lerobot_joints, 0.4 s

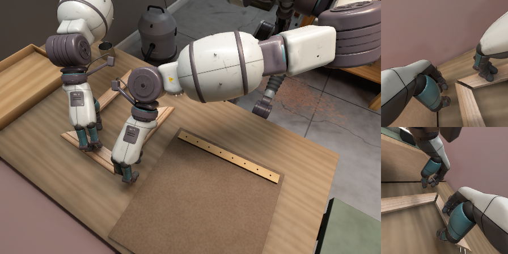R joints 134 49 -102 79 105 -45 -14, 923 -265 38, 6 4 -100, 77 63 7, 50, tips 21 22 153, 30 92 153, 6 93 154. L joints 143 5 -118 71 75 -64 86, 940 -105 36, 4 1 -100, -97 -24 -4, 20, tips 22 -38 153, 30 -78 154, 6 -79 155. Torso joints 292. Base. Camera 1097 162 640, -49 -28 -83, -53 85 3
{"right_j1.pos": 133.6, "right_j2.pos": 48.7, "right_j3.pos": -101.8, "right_j4.pos": 78.7, "right_j5.pos": 105.3, "right_j6.pos": -45.4, "right_j7.pos": -13.8, "right_grip.pos": 42, "right_thumb_x.pos": 21.3, "right_thumb_y.pos": 22.1, "right_thumb_z.pos": 153.0, "right_index_x.pos": 30.2, "right_index_y.pos": 92.0, "right_index_z.pos": 153.5, "right_middle_x.pos": 6.0, "right_middle_y.pos": 92.8, "right_middle_z.pos": 153.6, "left_j1.pos": 143.1, "left_j2.pos": 5.4, "left_j3.pos": -117.9, "left_j4.pos": 70.7, "left_j5.pos": 75.2, "left_j6.pos": -64.4, "left_j7.pos": 86.3, "left_grip.pos": 17, "left_thumb_x.pos": 21.5, "left_thumb_y.pos": -37.5, "left_thumb_z.pos": 152.8, "left_index_x.pos": 29.5, "left_index_y.pos": -78.0, "left_index_z.pos": 154.3, "left_middle_x.pos": 5.9, "left_middle_y.pos": -78.6, "left_middle_z.pos": 154.8, "t1.pos": 292.3, "forward.pos": 0.0, "left.pos": 0.0, "turn_left.pos": 0.0}

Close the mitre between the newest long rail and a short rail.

{"right_j1.pos": 132.4, "right_j2.pos": 47.6, "right_j3.pos": -102.6, "right_j4.pos": 77.4, "right_j5.pos": 104.9, "right_j6.pos": -45.8, "right_j7.pos": -14.2, "right_grip.pos": 46, "right_thumb_x.pos": 21.6, "right_thumb_y.pos": 21.9, "right_thumb_z.pos": 153.7, "right_index_x.pos": 29.6, "right_index_y.pos": 98.6, "right_index_z.pos": 155.9, "right_middle_x.pos": 5.9, "right_middle_y.pos": 96.0, "right_middle_z.pos": 155.8, "left_j1.pos": 143.1, "left_j2.pos": 5.4, "left_j3.pos": -117.9, "left_j4.pos": 70.7, "left_j5.pos": 75.2, "left_j6.pos": -64.4, "left_j7.pos": 86.3, "left_grip.pos": 17, "left_thumb_x.pos": 21.7, "left_thumb_y.pos": -37.3, "left_thumb_z.pos": 152.8, "left_index_x.pos": 29.5, "left_index_y.pos": -78.2, "left_index_z.pos": 154.3, "left_middle_x.pos": 5.9, "left_middle_y.pos": -78.2, "left_middle_z.pos": 155.3, "t1.pos": 291.4, "forward.pos": 0.0, "left.pos": 0.1, "turn_left.pos": 0.0}
